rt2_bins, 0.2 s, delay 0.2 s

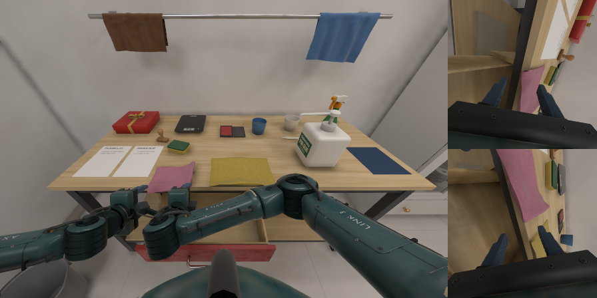R 411 119 788, 82 0 -57, 57 0 82, 60. L 411 270 778, 82 0 -58, 58 -1 82, 59. Base. Head 0 38. Camera 116 0 1217, 79 0 -62, 0 -100 0

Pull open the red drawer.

0 128 130 128 128 128 128 117 128 128 128 128 127 128 119 128 128 128 128 128
